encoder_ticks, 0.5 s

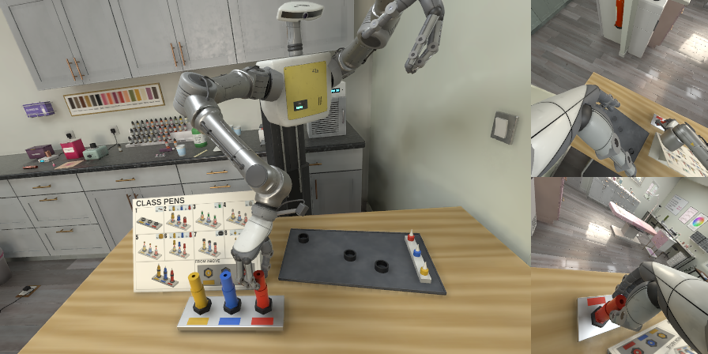R joints 74 70 -102 75 -117 62 -71, 642 -546 115, 1 1 -100, 31 -95 -1, 20, tips 16 32 134, 26 68 135, 7 68 135, -11 44 62. L joints 111 2 -31 30 71 -100 80, 694 -203 586, -42 -54 -73, -79 -17 59, 104, tips 9 10 133, 25 -112 135, 6 -113 135, -11 -113 131. Torso joints 892. Base. Camera 1109 -708 593, -83 38 -40, 46 88 -12
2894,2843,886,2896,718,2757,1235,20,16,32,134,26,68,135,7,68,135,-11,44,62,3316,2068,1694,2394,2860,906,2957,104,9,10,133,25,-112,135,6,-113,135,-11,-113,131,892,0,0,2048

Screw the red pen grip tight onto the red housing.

2851,2655,960,2491,955,3095,1527,5,17,53,128,24,58,131,6,59,131,-11,47,60,3316,2068,1694,2395,2860,906,2958,104,9,10,133,25,-112,135,6,-113,135,-11,-113,131,892,0,0,2048
